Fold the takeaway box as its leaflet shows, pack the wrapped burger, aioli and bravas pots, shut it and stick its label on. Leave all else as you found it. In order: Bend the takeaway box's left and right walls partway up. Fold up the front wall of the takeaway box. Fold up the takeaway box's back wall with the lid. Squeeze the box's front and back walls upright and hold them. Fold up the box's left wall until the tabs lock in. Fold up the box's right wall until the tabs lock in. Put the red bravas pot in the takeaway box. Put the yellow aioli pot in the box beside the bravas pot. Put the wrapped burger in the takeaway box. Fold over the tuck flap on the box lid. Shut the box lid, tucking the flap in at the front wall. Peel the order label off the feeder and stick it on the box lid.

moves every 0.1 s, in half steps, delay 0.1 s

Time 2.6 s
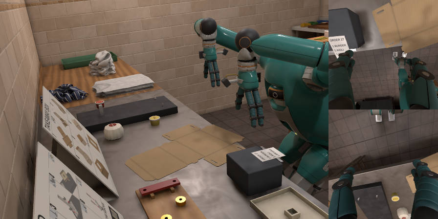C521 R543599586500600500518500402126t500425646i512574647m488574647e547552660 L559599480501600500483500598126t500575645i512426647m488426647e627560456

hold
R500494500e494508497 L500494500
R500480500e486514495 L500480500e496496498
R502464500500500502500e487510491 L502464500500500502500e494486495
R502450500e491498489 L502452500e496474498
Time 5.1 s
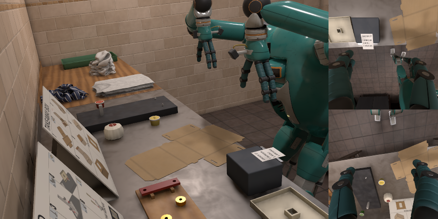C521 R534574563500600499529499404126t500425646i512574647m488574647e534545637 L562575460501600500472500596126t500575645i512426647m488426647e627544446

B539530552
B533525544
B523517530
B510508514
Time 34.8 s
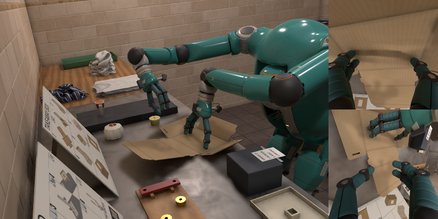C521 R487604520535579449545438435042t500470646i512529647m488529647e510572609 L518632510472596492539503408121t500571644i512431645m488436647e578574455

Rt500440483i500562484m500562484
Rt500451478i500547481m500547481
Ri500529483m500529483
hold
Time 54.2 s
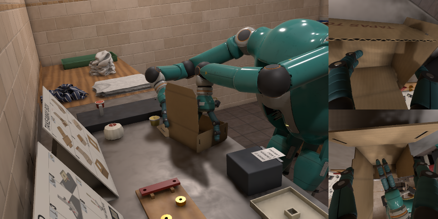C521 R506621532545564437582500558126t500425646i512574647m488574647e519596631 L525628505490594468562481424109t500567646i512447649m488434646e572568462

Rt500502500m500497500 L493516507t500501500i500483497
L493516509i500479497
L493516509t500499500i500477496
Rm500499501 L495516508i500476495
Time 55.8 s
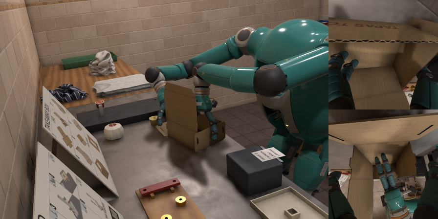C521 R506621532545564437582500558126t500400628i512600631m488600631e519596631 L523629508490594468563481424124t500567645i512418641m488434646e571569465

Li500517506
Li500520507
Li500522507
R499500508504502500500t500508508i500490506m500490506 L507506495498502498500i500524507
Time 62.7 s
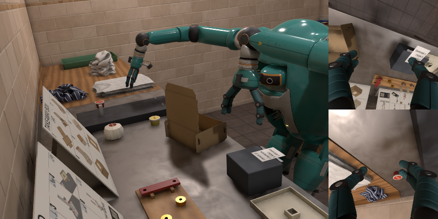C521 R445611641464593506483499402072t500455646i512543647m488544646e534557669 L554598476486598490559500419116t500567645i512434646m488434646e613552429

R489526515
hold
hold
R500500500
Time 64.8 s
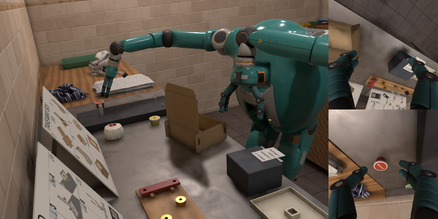C521 R413615627462593500501500400072t500455646i512543647m488544646e498560668 L555598483488598487573500432116t500567645i512434646m488434646e621552448

hold
hold
R496500500
R476500500
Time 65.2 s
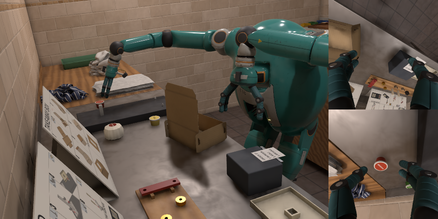C521 R413616627462593500501500400072t500455646i512543647m488544646e498560668 L554598483488598487573500432116t500567645i512434646m488434646e621552448

R456500498
R446500495
R450500495500498500500
R470500497
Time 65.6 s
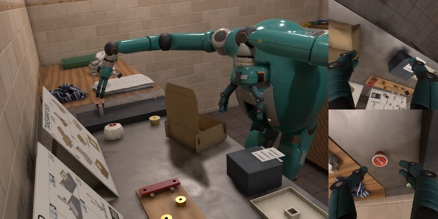C521 R405616626463593500501500400072t500455646i512543647m488544646e493564661 L554598484488598487573500432116t500567645i512434646m488434646e621552448

R490500499
hold
hold
hold
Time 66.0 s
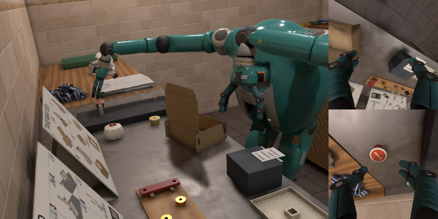C521 R401615626463593499502500400072t500455646i512543647m488544646e491566656 L554598484488598487573500432116t500567645i512434646m488434646e621552448

hold
hold
R502500502
hold
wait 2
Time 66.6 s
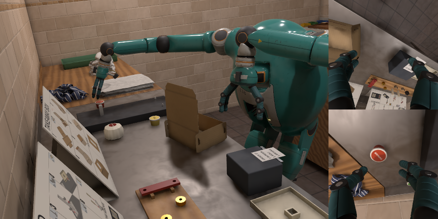C521 R401616626462593499502500400072t500455646i512543647m488544646e492566657 L554598484488598487573500432116t500567645i512434646m488434646e621552448

R501518506t500504500i500495500m500495501
R503536514
R500548516t500505500i500495500m500495500
R501550514t500505500i500495500m500495500
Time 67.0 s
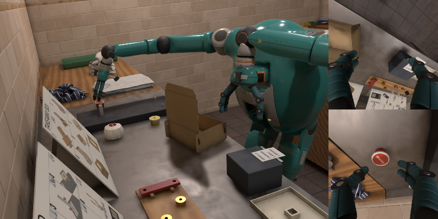C521 R402621628463593500502500400065t500458646i512540647m488540647e492567658 L554598483488598487573500432116t500567645i512434646m488434646e621552448

R501548506t500505500i500495500m500495500
R500540502t500505500i500495500m500495500
R500526500t500505500i500495500m500495500
Rt500505500i500495500m500495500
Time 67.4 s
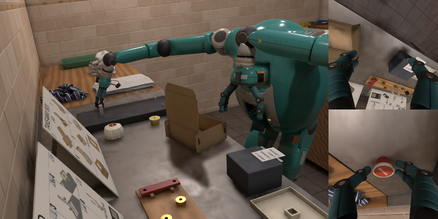C521 R402630630463593499502500400053t500464646i512534647m488534647e493571658 L554598484488598487573500432116t500567645i512434646m488434646e621552448

Rt500506500i500495500m500494500
Rt500506500i500494500m500494500
Rt500506500i500494500m500494500
Rt500501500i500494500m500499500
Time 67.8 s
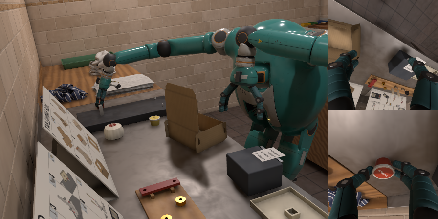C521 R402630629463593499502500400041t500470646i512528647m488529647e493572658 L554598483488598487573500432116t500567645i512434646m488434646e621552448

Ri500494499
Rt500505499i500498499m500496499
Rt500511497i500495498m500492498
Rt500516495i500492497m500489497
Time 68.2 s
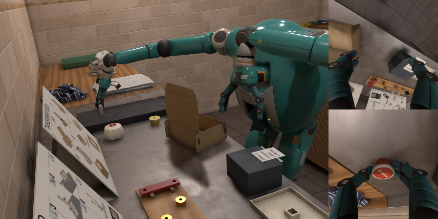C521 R402630629463593499502500400039t500471646i512525647m488528647e493572658 L554598484488598487573500432116t500567645i512434646m488434646e621552448

Ri500490497m500488497
hold
Ri500489497
hold
R502496500
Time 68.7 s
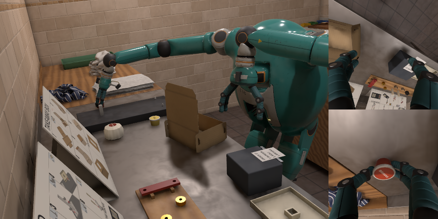C521 R402630629463593499502500400036t500473645i512525646m488527647e493572658 L554598484488598487573500432116t500567645i512434646m488434646e621552448

R506478501
R512454501
R518430500
R524414496
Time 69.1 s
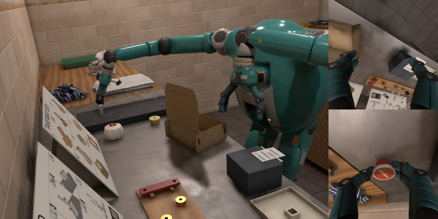C521 R403624630462593499502500400036t500473645i512525646m488527647e493569660 L554598484488598487573500432116t500567645i512434646m488434646e621552448

R533416489
R544430478500496500500
R556458461500492498500
R568478444500490498500e520466524
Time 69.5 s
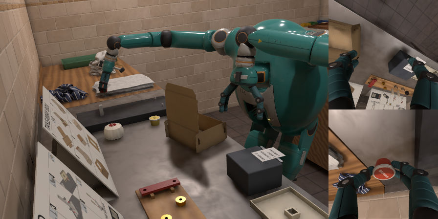C521 R411608626462592499504500400036t500473645i512525646m488527647e496560666 L554598483488598487573500432116t500567645i512434646m488434646e621552448

R579492429500490500500e516472520
R588496420500488500500
R592502417498486498500
R592500417498486498500
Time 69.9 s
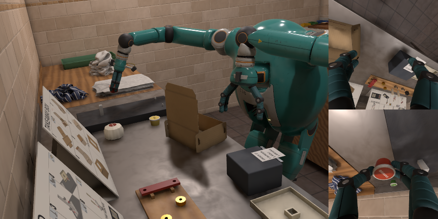C521 R429606611462592496512501401036t500473645i512525646m488527647e500555670 L554599483488598487573500432116t500567645i512434646m488434646e621552448

R590500418500486498500
R592500417500486500500
R590502416500486500500
R590500416498486498500
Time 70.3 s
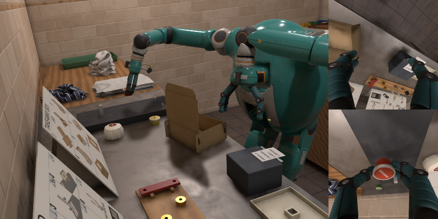C521 R450606593463592492522501403036t500473645i512525646m488527647e498556668 L554598484488598487573500432116t500567645i512434646m488434646e621552448

R590500416498486498500
R592500417500486500500e467526443
R592502417500486500500
R590500416500488498500
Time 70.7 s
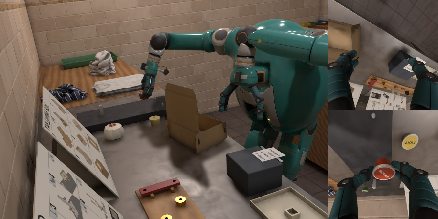C521 R470606575464592488532500405036t500473645i512525646m488527647e492562658 L554598484488598487573500432116t500567645i512434646m488434646e621552448

R590502416500488498500
R589500414500486500500e474514397
R587500410500486500500e478490391
R581500405500486498500e485478388
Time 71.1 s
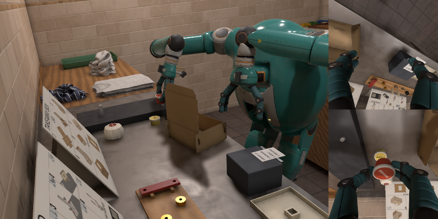C521 R489606557465593484541500409036t500473645i512525646m488527647e486568638 L554598484488598487573500432116t500567645i512434646m488434646e621552448

R572502400500486498500e495472385
R566500396498486500500e505478382
R561502391498486500500e515492383
R557504391500486498500
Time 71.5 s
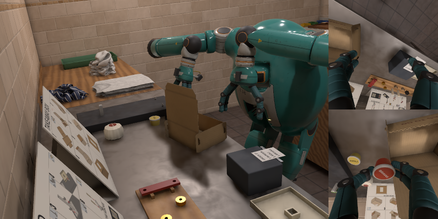C521 R505606535467593481550500414036t500473645i512525646m488527647e485562612 L554598484488598487573500432116t500567645i512434646m488434646e621552448

R550500394500486500500
R545504406498488500500
R535502425498490500500
R525500448498492500500
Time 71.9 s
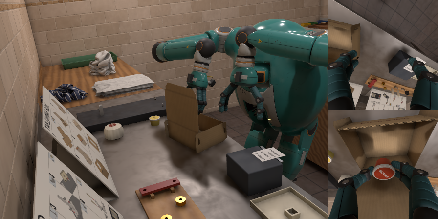C521 R516607514470593479558500419036t500473645i512525646m488527647e491563589 L554598483488598487573500432116t500567645i512434646m488434646e621552448

R513500473
hold
hold
hold
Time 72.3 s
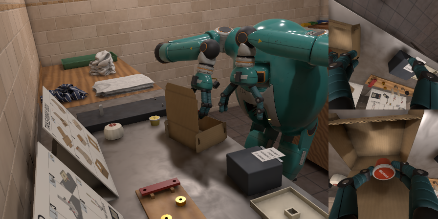C521 R518607509470593477560500420036t500473645i512525646m488527647e494563583 L554598484488598487573500432116t500567645i512434646m488434646e621552448

R492520497
R486542495
R488560497
R496566498
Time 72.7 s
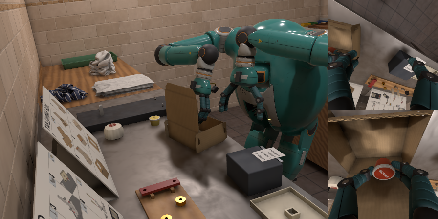C521 R517613508470593477560500420036t500473645i512525646m488527647e494566584 L554598483488598487573500432116t500567645i512434646m488434646e621552448

R500568500
R500564500
R500546500
R500532502
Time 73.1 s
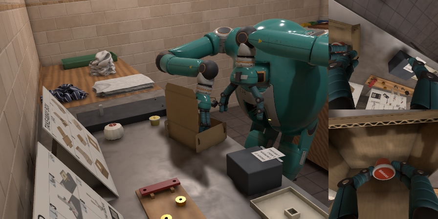C521 R516627508470593477560500420036t500473645i512525646m488527647e494574585 L554598483488598487573500432116t500567645i512434646m488434646e621552448

R500514500
R500506500t500512497m500488497
hold
hold
Rt500506499i500495499m500494499
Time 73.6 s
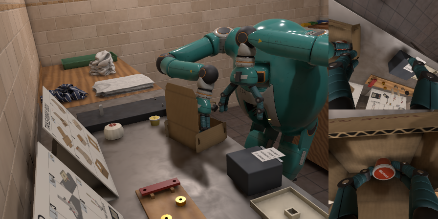C521 R516630508470593477560500420036t500473645i512525646m488527647e495576585 L554598483488598487573500432116t500567645i512434646m488434646e621552448

R500498500t500501500i500500501m500501500
Rt500499500i500502500m500502500
R500498500t500498500i500503500m500503500
Rt500497500i500503500m500503500
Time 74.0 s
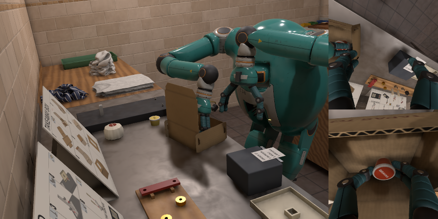C521 R516630508470593477560500420040t500472645i512527647m488529647e495576585 L554598483488598487573500432116t500567645i512434646m488434646e621552448

Rt500492500i500508500m500507500
Rt500492500i500508500
hold
hold
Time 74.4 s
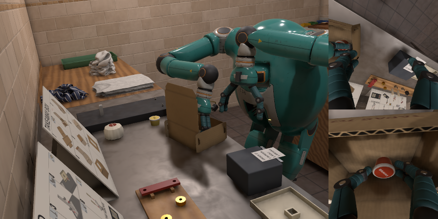C521 R516629508470593477560500420054t500464645i512534647m488535647e495576585 L554598484488598487573500432116t500567645i512434646m488434646e621552448

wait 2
R500498500
R502496500492496495500
R506492501479488484500
R508490501468484475500e471518574
